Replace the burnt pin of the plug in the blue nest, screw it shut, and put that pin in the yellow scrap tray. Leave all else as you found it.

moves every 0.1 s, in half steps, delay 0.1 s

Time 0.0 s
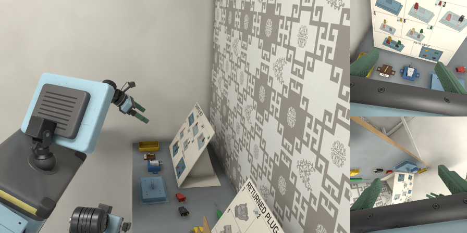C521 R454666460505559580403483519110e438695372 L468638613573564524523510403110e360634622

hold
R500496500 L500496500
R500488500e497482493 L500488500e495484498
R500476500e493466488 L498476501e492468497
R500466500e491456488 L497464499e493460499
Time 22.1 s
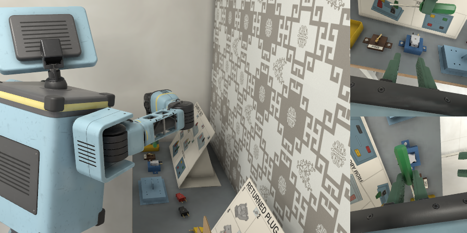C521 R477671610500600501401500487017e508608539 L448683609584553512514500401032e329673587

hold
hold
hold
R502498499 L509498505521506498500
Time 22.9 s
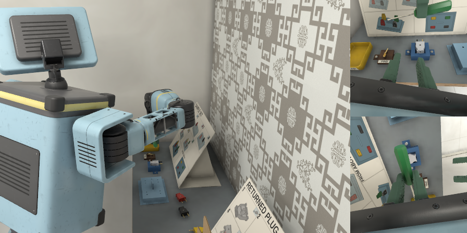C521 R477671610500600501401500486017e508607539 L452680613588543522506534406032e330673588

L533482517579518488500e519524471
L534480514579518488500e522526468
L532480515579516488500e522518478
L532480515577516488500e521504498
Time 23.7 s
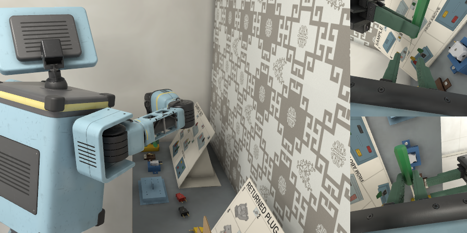C521 R477671610500600501401500486017e508607539 L470673620597502524502598482032e343677586

L549500510502500499500e552498505
L529500508
hold
hold
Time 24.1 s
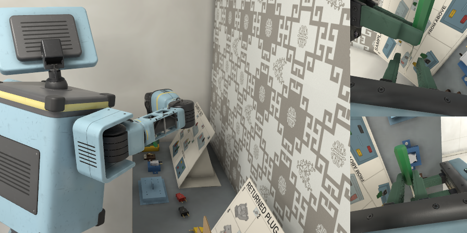C521 R477671610500600501401500486017e508607539 L477673621597501524503598483032e350677587

hold
L500502500498500501500
hold
L501502502498500501500
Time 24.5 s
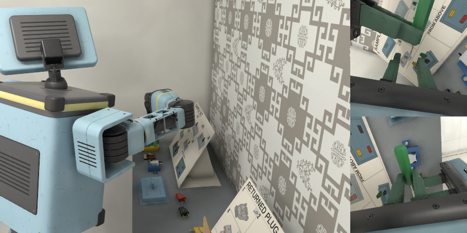C521 R477671610500600501401500486017e508607539 L477674621597502524502598482032e350677587

L500500500498500501468
hold
L500500500
hold
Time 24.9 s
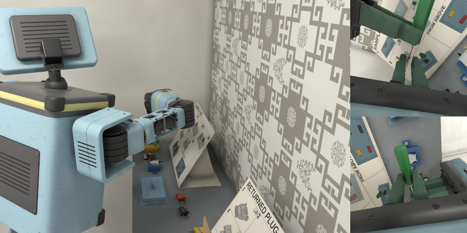C521 R477671610500600500401500486017e508608539 L477673621597502524502598481003e350677587

hold
R498498501500500500500
R500498500500500500511
hold
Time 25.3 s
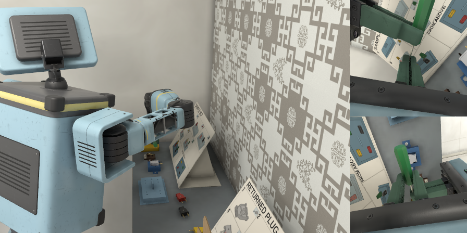C521 R477671610500600500401500487017e508608539 L477674621597502524502598482002e350676587

hold
hold
L500500500497500499500
L501508497481500497500
L500516496462500496500
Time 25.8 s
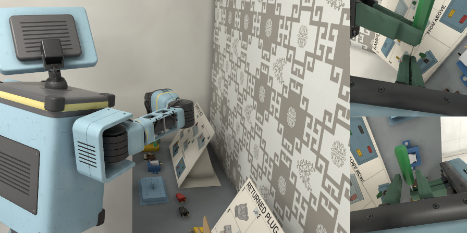C521 R477671610500600500401500486028e508607539 L477674622597502524502598481002e350676587

L501520493448500495500
L502522488441500492500
L502526484436500491500e507516474
L503526480432500491500e509518468
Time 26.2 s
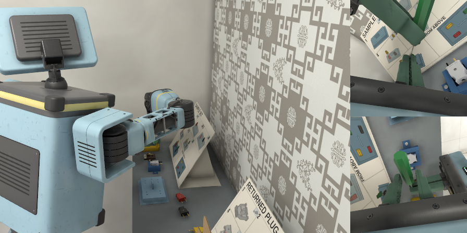C521 R477671610500600500401500486028e508607539 L477679619597507522508581442002e351679583

L504522477430500492500e510518466
L503518475430500492500e511518463
L504514473432500491500e511518463
L504510473438500490500e513516462
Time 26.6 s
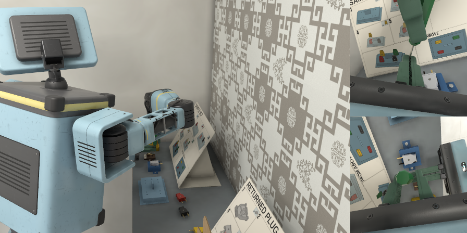C521 R477671610500600500401500486028e508607539 L478684614598510518513538409002e353683575

L504506477448500493500e512514465
L503504480457502494500e511510470
L501502487475502497500e506506483
R500500500500500500472 L499500496491500499500
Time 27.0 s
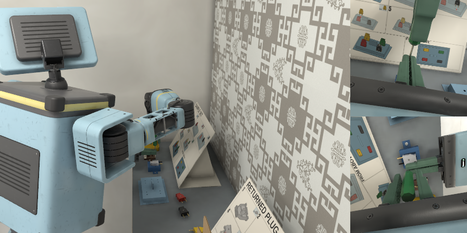C521 R477671610500600500401500487028e508607539 L479685610599510514514504401002e355685569

hold
hold
R500500500
L501500502502500499520
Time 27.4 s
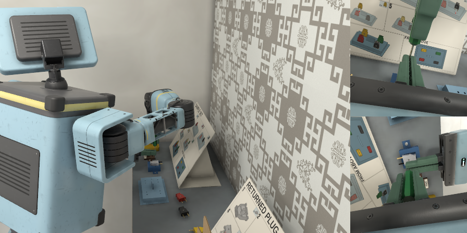C521 R477671610500600500401500486017e508607539 L479685609599510513514499401002e356686568

hold
L500500500
hold
hold
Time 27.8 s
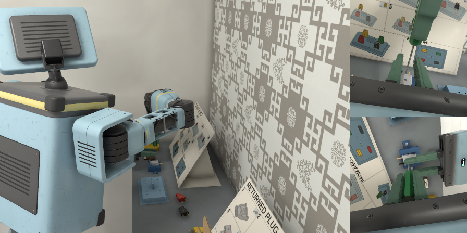C521 R477671610500600500401500487017e508607539 L479685609599510513514500401022e355685569

hold
L483510494497500520511e508508471
L462524492496500543521e508512460
R499500498500488500500 L455530494494498550500
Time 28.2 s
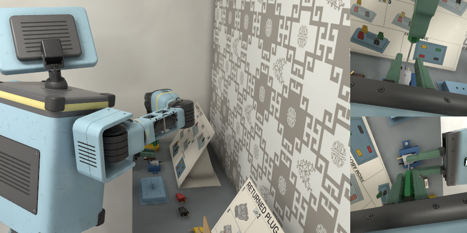C521 R477671610500600500401500487017e508607539 L476686608597520513513500401033e356686566

R500500500500476500500 L455530496493498548500
R501500502500466500500 L470518499495500530500
R500500500500460500500 L489506500498500512500
R499500498500462500500
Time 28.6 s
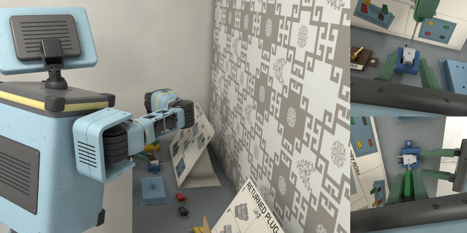C521 R477671610500600500407500463017e508608539 L468691608587547512514500401043e356687564

R500498500500470500500
R500500500500482500500
hold
R500500500
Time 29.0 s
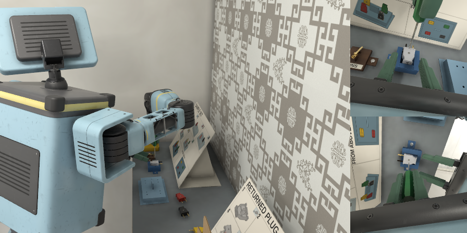C521 R477671610500600500414500450017e508608539 L468691607587547512514500401043e356687564

hold
R500500500
R499512498500498500500
R501522497500496500500
R501518497 L500502500
R500506500500498500500
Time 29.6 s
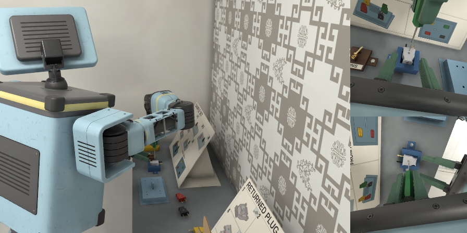C521 R477674609500600500414500448017e508609539 L468691607587547512514500401043e356687564

hold
hold
R499504498
R499508498
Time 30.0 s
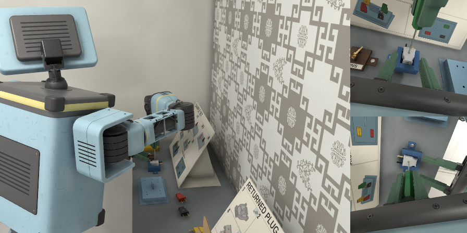C521 R477674609500600500415500448017e508610539 L468691607587547512514500401043e356687564

R499508498
R500504500
R500504500
hold
hold
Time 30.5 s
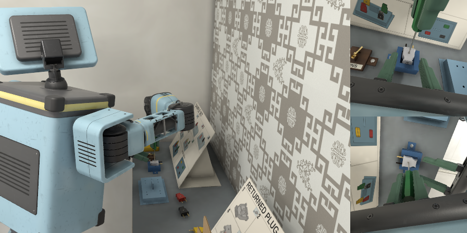C521 R477675609500600500415500448017e508610539 L468691607587547512514500401043e356687564

R502504499 L520494503502500484486
R504502500 L543490504504500468473
R506502500 L547488505505502464500
R507502501 L541488505504500466500
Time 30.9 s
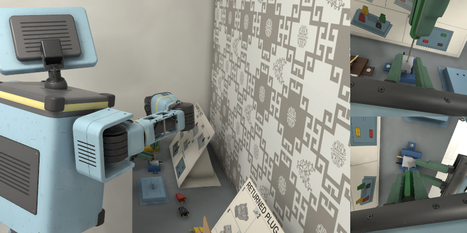C521 R477675609500600500415500447017e508610539 L474690608594533513513500401017e357687563

L523494504503498480500
hold
R500502500
R497502499 L500500500
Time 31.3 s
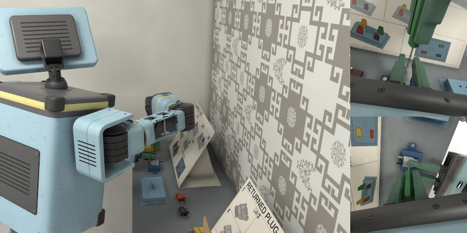C521 R478675609500600500415500448017e508610539 L478689608597521514514500401016e358687565

R497502499
hold
hold
L500500500500500500497
L500500500500500500496
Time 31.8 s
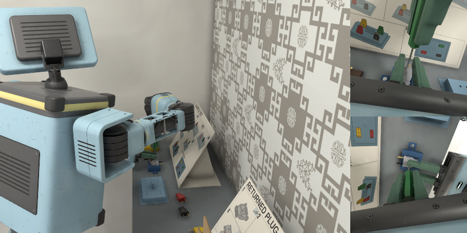C521 R477675609500600500415500448017e508610539 L478689608597521514514500401016e358687565

hold
L500500500500500500497
hold
L500500500500500500497
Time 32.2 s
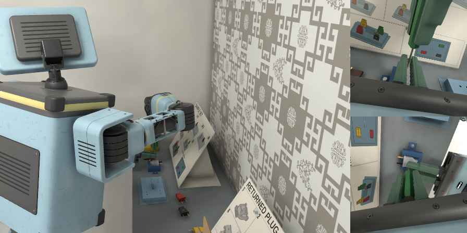C521 R477675609500600500415500448017e508610539 L478689608597521514514500401008e358687565

hold
hold
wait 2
L501500502500500500496
R500500500500500500510
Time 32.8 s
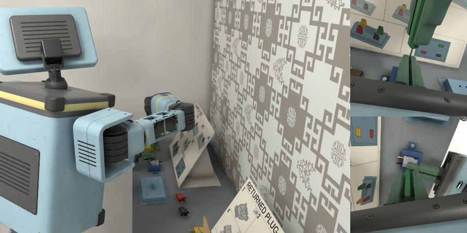C521 R477675609500600500415501448017e508610539 L478689608597521514514500401002e358687565

R500500500498500501508
L500500500500500500509
hold
R500500500500508500500
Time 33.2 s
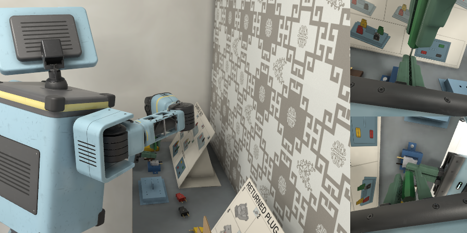C521 R477675609500600499415500448025e508610539 L478689608597521513514500401002e358687565

R499498503502544499500
R498496505502582499500 L500500500500500500509
R498496505500600500500
R501500502500602500500
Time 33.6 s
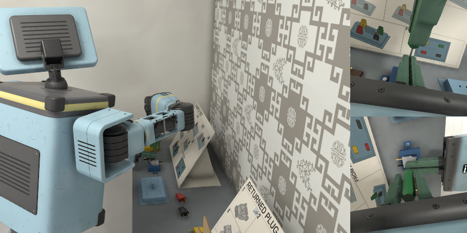C521 R477675610500600500400500497025e508610539 L478689608597521513514500401003e358687565

R500500500500602500500
R500500500502604499500
R500500500502604499500
R500500500500602500500
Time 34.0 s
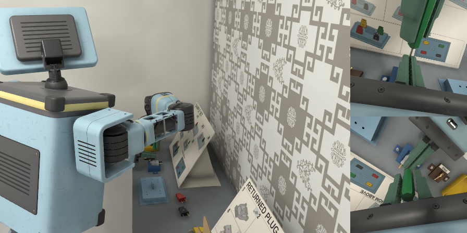C521 R477675610500600501427500569025e508610539 L478689608597521513514500401003e358687565

R500500500500602500500e497492503
R500500500500604500500
R500500500500604500500
R499502498500596500500 L500502500
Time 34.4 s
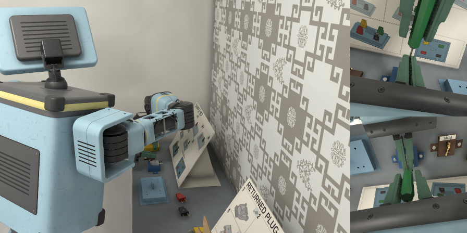C521 R477675610500600501487499599025e508609539 L478689608597521513514500401003e358686565

R499500498499558498500
R500500500500520500474
hold
hold
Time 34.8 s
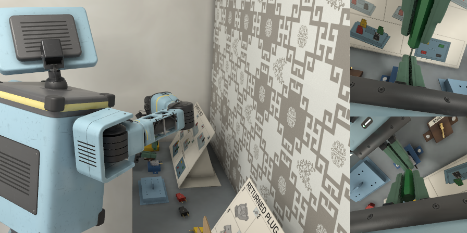C521 R477675610500600501524500597018e508609539 L478689609597521513514500401003e358686565

hold
R500502500500492500500
R500504500498452501500
R500506500498410501500
